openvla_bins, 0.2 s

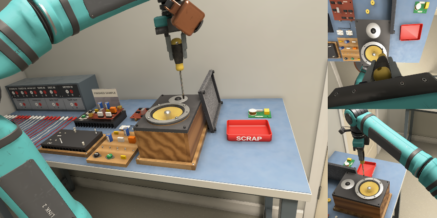R 45 -171 700, 16 90 41, 98 -11 -14, 32. Camera 476, -15 -90 -42

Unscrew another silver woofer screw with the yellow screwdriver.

129 135 131 130 129 129 52
